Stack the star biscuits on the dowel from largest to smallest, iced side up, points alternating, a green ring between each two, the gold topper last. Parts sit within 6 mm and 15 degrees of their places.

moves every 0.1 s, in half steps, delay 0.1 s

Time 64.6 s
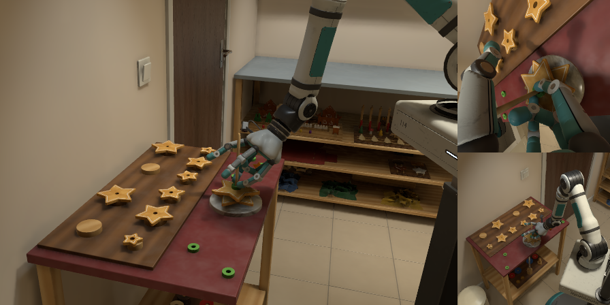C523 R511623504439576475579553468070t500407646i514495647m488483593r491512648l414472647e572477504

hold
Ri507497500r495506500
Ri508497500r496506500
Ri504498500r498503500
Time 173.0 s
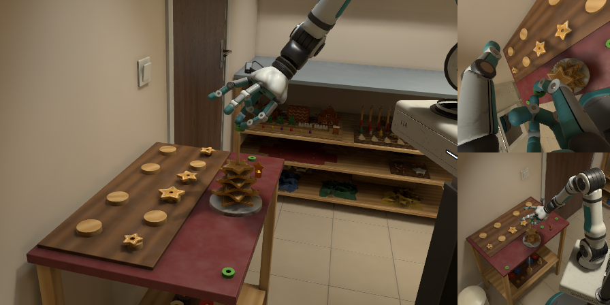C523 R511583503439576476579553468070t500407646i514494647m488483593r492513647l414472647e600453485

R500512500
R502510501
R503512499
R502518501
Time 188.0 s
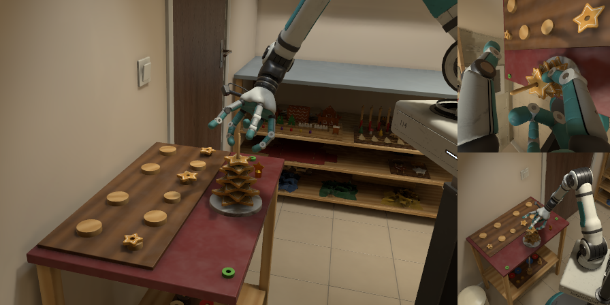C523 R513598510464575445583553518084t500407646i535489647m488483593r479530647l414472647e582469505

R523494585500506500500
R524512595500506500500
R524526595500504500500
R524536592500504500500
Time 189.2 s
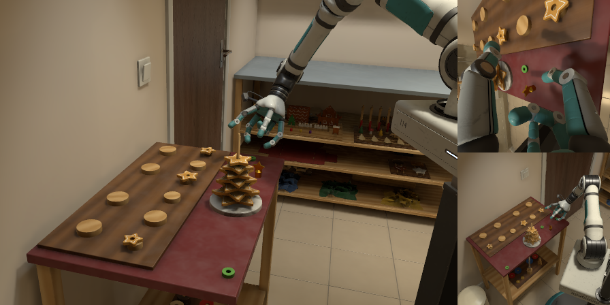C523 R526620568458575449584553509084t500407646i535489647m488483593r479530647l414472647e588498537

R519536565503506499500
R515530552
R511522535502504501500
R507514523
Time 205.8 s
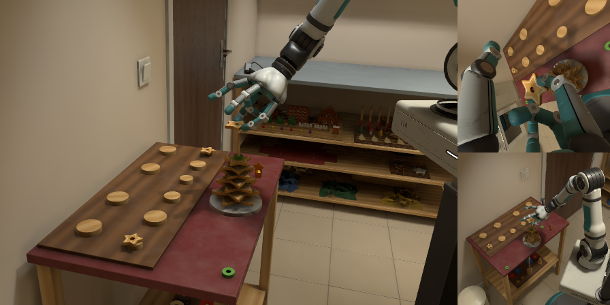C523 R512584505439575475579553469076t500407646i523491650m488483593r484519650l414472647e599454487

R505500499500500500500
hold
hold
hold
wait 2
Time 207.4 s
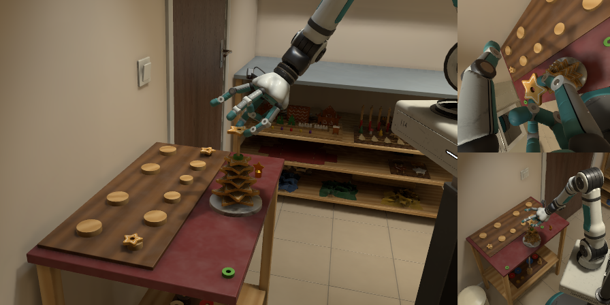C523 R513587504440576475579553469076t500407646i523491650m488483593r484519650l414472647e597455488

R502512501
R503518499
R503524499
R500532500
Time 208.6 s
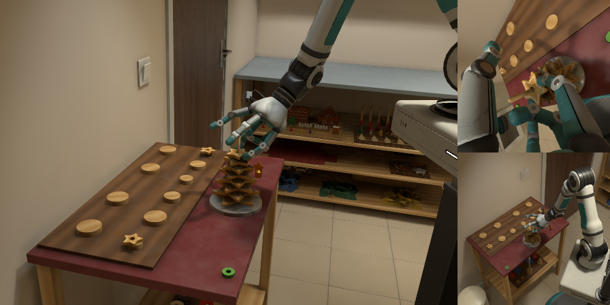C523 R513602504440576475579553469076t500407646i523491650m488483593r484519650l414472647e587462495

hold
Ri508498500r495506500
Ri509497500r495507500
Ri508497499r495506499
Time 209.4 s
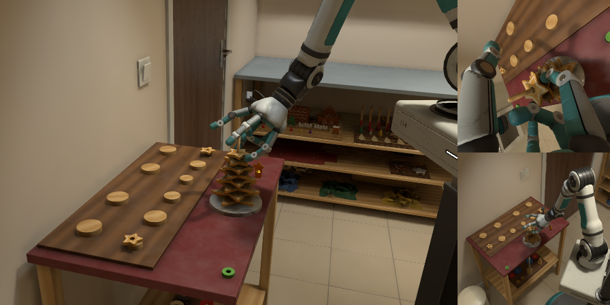C523 R513602504440576475579553469083t500407646i533488649m488483593r479527649l414472647e587462496

hold
hold
R500486500
R498470499
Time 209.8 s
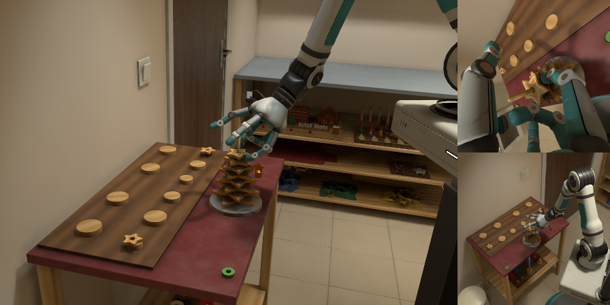C523 R513602504440576475579553469083t500407646i533489647m488483593r480528647l414472647e587462496

R493456496500498500500
R484450492500494500500
R473454483500490500500
R467464470500488500500
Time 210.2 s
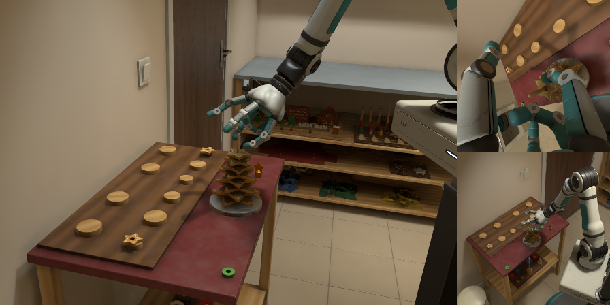C523 R510593503440576474580553471083t500407646i533489647m488483593r480528647l414472647e591459492

R468478452500488500500
R473492437499488502500
R482510421499488502500
R492524413500488500500
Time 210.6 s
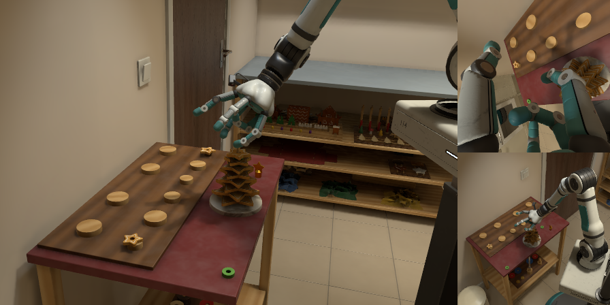C523 R503589491443576468582553478083t500407646i533489647m488483593r480528647l414472647e591457487

R501538409500490500500
R509548412499492502500
R514554415499492502500
R517558419500492500500
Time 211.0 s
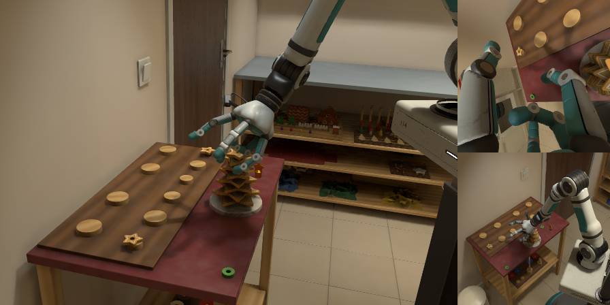C523 R504600470445576464583553485083t500407646i533489647m488483593r480528647l414472647e582461480

R517560422500494500500
R522562422499494502500
R522564422499494502500
R520564425500496500500
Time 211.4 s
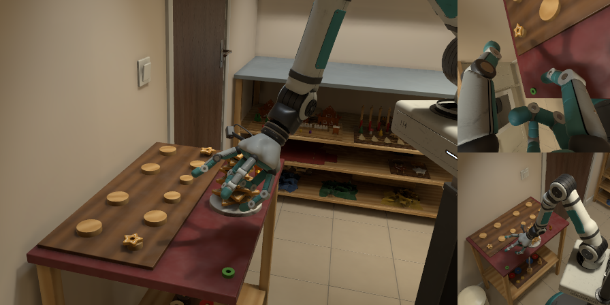C523 R507612454447576462584553488083t500407646i533489647m488483593r480528647l414472647e573467476

R518560432500496500500
R519554439
R516542451499498502500
R514532462
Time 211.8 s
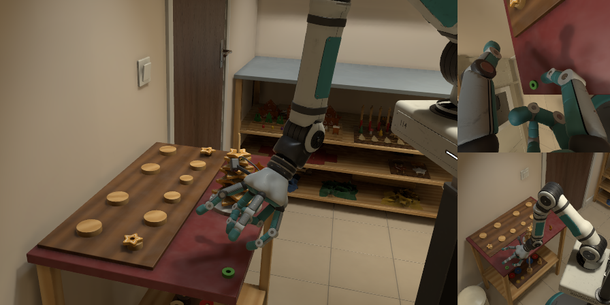C523 R511625440448576461584553491083t500407646i533489647m488483593r480528647l414472647e562476466

R508522475500498500500
R507512485
R503504495
hold
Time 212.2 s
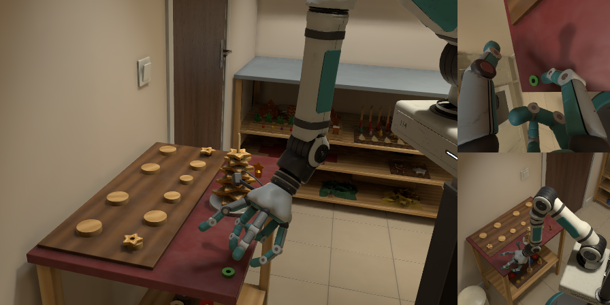C523 R513630434448576460584553492083t500407646i533489647m488483593r480528647l414472647e558481461

hold
hold
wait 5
R490504494
R479508485
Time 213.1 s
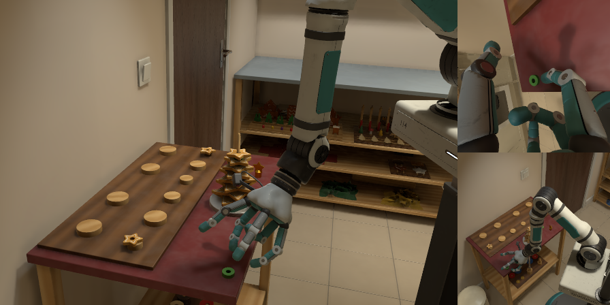C523 R512630434448576460584553492083t500407646i533489647m488483593r480528647l414472647e558481461

R475514483
R479518485
R487518490
R493512496
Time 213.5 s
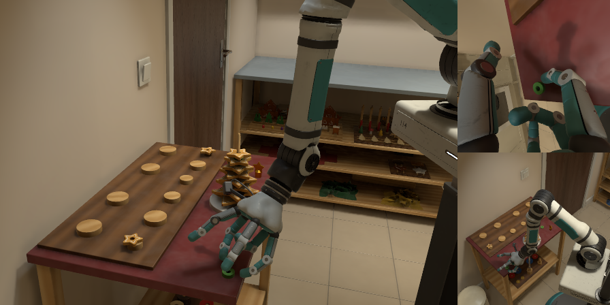C523 R507634430448576460584553492083t500407646i533489647m488483593r480528647l414472647e555486458

R498506499
hold
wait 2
Ri493503501r505494501
hold
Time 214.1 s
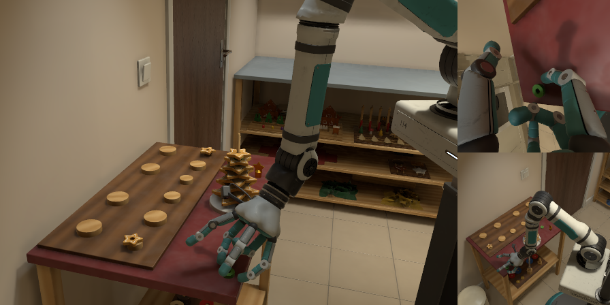C523 R506635430448576460584553492083t500407646i533489647m488483593r480528647l414472647e554487457

Ri493503501r505494501
Ri493502501r505494501
Ri492502500r505493500
Ri491503499r505492499
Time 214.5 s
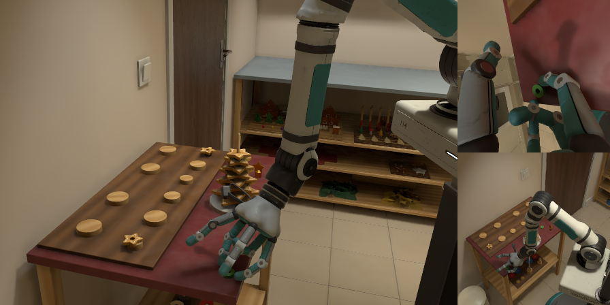C523 R506635430448576460584553492077t500407646i525492649m488483593r485521649l414472647e555487457

Ri490503498r506492498
Rr504494498
hold
Ri496502499r502497499
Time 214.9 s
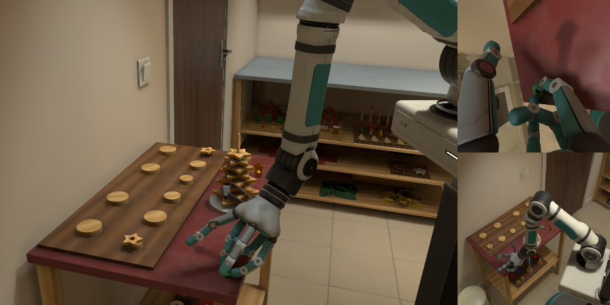C523 R506635430448576460584553492071t500407646i516495647m488483593r490513647l414472647e555487457

Ri495503498r503497498
Ri494504496r504496497
R502496501i493505495r505495496
R502490501r506495496
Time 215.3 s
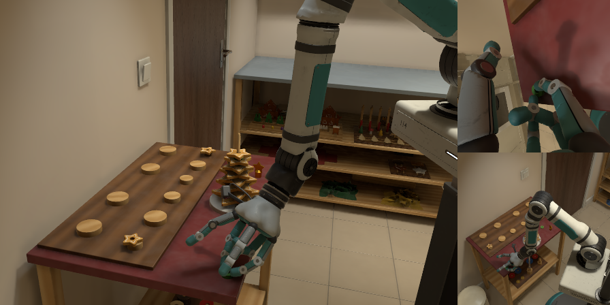C523 R506635430448576460584553492070t500407646i514495648m488483593r490512647l414472647e555487457

R501480503i493505494r508494495
R501468505
R502462508
R501472505
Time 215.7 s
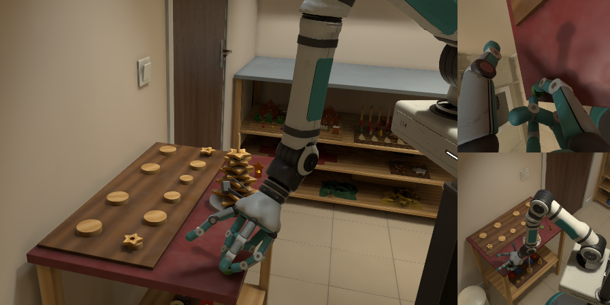C523 R506630430448576460584553492071t500407646i514495646m488483593r490513647l414472647e558482458

hold
hold
hold
R501484505498502499500
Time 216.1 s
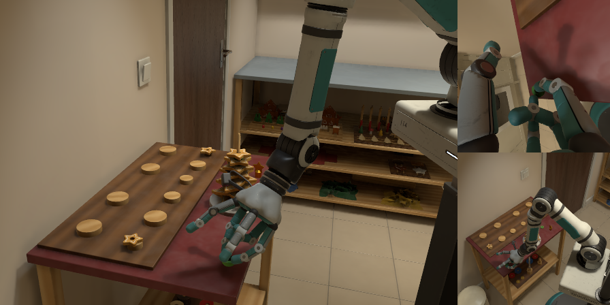C523 R506628431448576460584553492071t500407646i514495646m488483593r490513647l414472647e559481459

R503470511498506499500
R504456521499508502500
R506448532499510502500
R505442550500510500500
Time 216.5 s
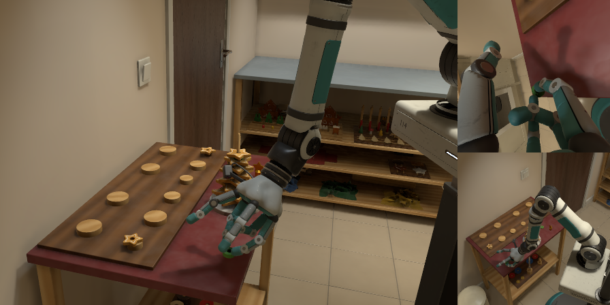C523 R506621434446575462584553487071t500407646i514495646m488483593r490513647l414472647e565473461

R507438565500510500500
R508436580500508500500
R507436589500508500500
R505438592500508500500
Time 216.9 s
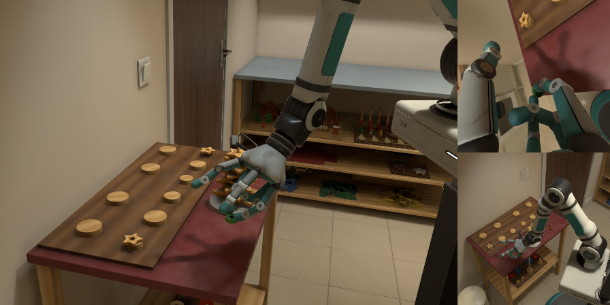C523 R508608448444575466583553482071t500407646i514495646m488483593r490513647l414472647e577463471

R506440593501506498500
R508442594501506498500
R508444594500508500500
R507446596500508500500
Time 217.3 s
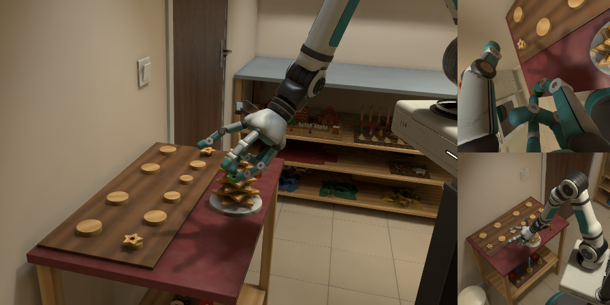C523 R509597466443576468582553478071t500407646i514495646m488483593r491513647l414472647e587457477

R507450596500508500500
R509456597502510501500
R508462594500510500500
R507474581501508498500
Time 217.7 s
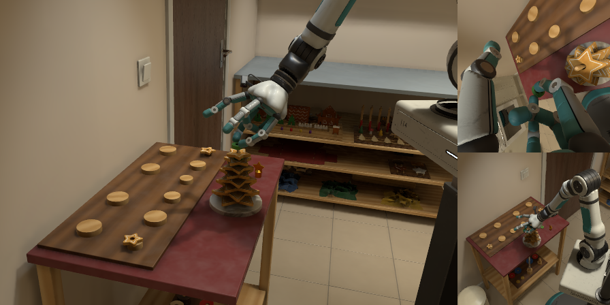C523 R510586487440575472580553473071t500407646i514495646m488483593r491513647l414472647e598454481

R505486569501506498500
R505494550500504500500
R503498533
R502500515502502501500
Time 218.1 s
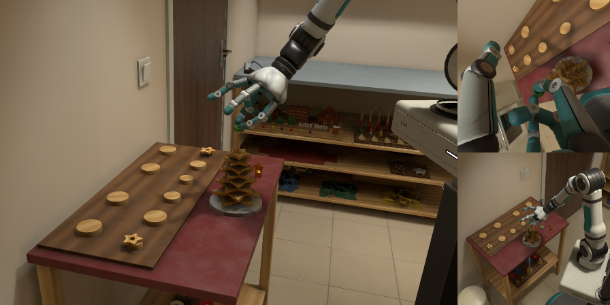C523 R511582502439575475579553469071t500407646i514495646m488483593r491513647l414472647e600453485

hold
hold
hold
hold
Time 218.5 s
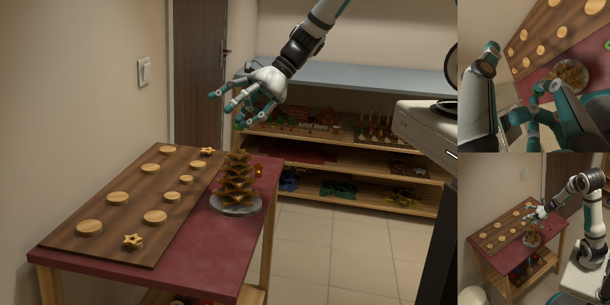C523 R511582504439575476579553469071t500407646i514495646m488483593r491513647l414472647e600454486

hold
hold
R501498498
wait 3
R503506499
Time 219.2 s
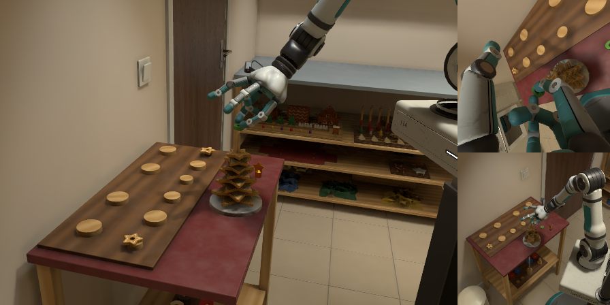C523 R511582504439575476578553469071t500407646i514495646m488483593r491513647l414472647e600454486

R504512500
R503514499
R503512499
R503512499
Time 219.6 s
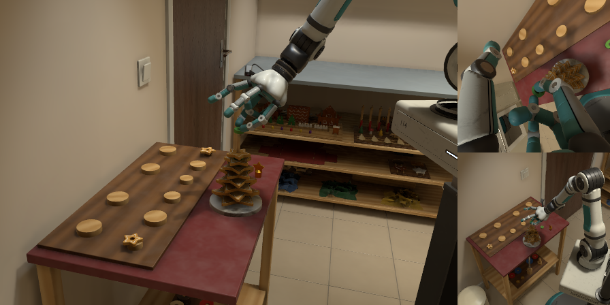C523 R511585504439575476579553469071t500407646i514495646m488483593r491513647l414472647e599454487

R503512499
R502514501
R502518501
R502528501
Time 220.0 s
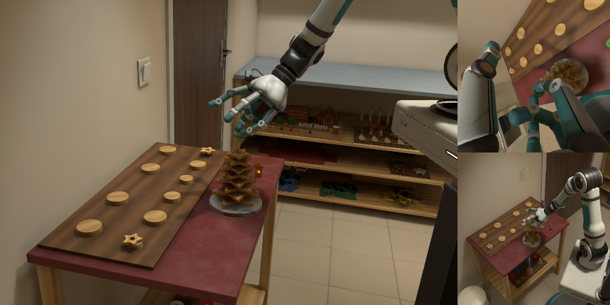C523 R511588504439575476579553469071t500407646i514495646m488483593r491513647l414472647e597455488

R500534500
R500534500
R503528499
R503520499
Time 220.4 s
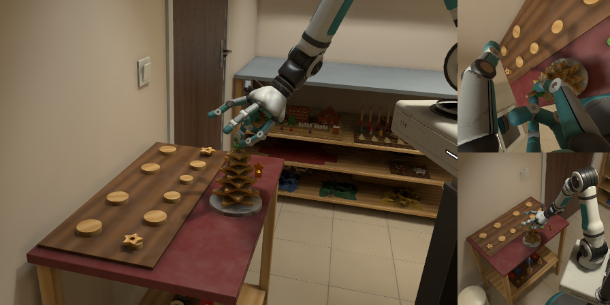C523 R511596504439575476579553469071t500407646i514495646m488483593r491513647l414472647e590459492

R503512499
hold
hold
hold
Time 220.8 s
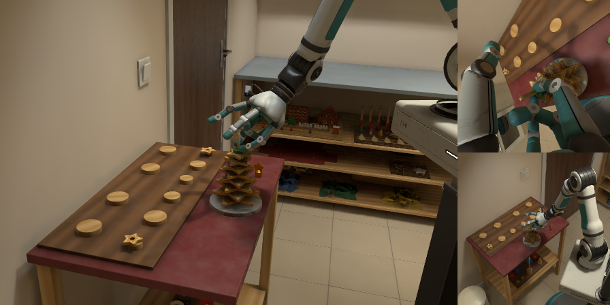C523 R511598504439575476579553469071t500407646i514495646m488483593r491513647l414472647e589460493

Ri507498500r495506500
hold
Ri507497500r495506500
Ri507497499r495506499
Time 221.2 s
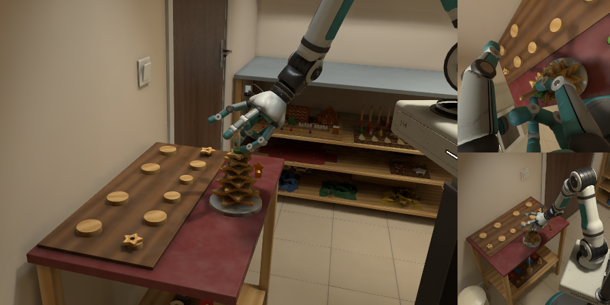C523 R511598504439575476579553469074t500407646i519494645m488483593r488517647l414472647e589460493

Ri509497500r495507500
Ri509497501
Ri506498502
Rr499502500
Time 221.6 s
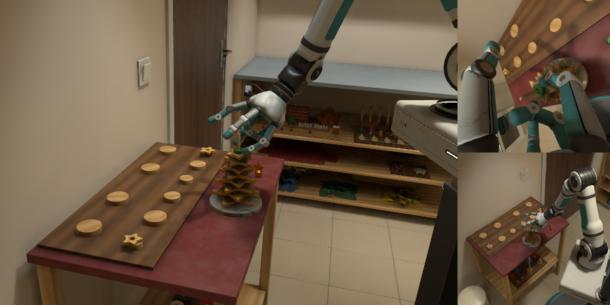C523 R511598504439575476579553469079t500407646i528491645m488483593r483523647l414472647e589460493

hold
hold
R502486501
R502472504
R508462514500498500500
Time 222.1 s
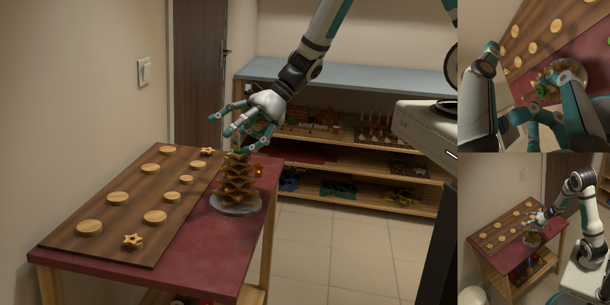C523 R511595504439575476578553469080t500407646i529490646m488483593r482524647l414472647e591459492

R513460529500496500500
R514468551498496499500
R512482568498494499500
R506504586500492500500
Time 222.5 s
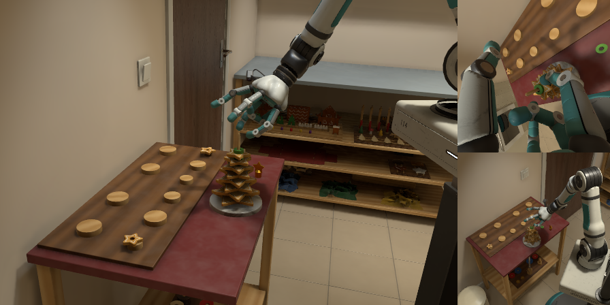C523 R514589514440575473580553471080t500407646i529490646m488483593r482525647l414472647e596458494

R495520596500494500500
R485534597500494500500
R478542594
R472546591500496500500
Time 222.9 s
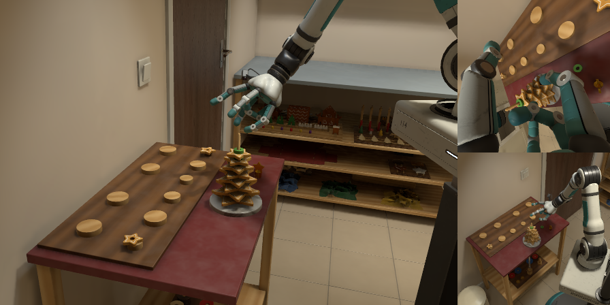C523 R511594532441575470581553475080t500407646i529490646m488483593r482525647l414472647e592464505

R470548587502496501500
R470550587502496501500
R469552584502496501500
R469552584502496501500
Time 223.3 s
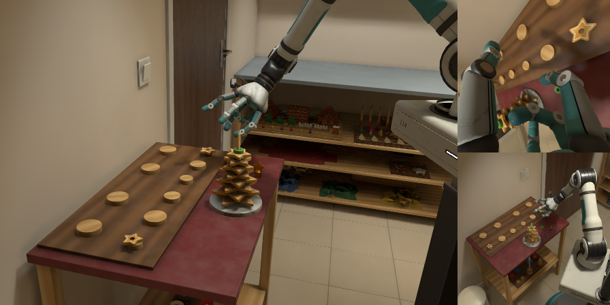C523 R505605552442575468582553477080t500407646i529490646m488483593r482525647l414472647e584478519

R469552584502496501500
R472550581502494501500
R473548575500494500500
R478540564500496500500
